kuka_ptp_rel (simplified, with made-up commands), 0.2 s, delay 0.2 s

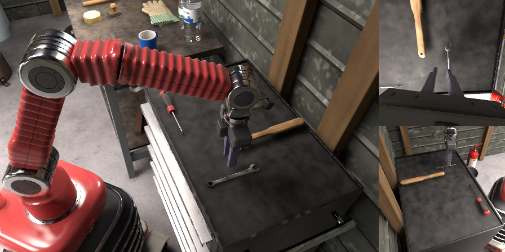R joints 64 20 88 0 72 -8, 269 -513 62, 1 0 -100, -83 -55 -1, 30. Camera -273 -611 806, 61 26 -75, 38 -92 0

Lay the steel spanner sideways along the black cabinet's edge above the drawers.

PTP_REL {A1 0.48, A2 0.46, A3 -0.39, A4 -0.08, A5 -0.17, A6 -2.59}
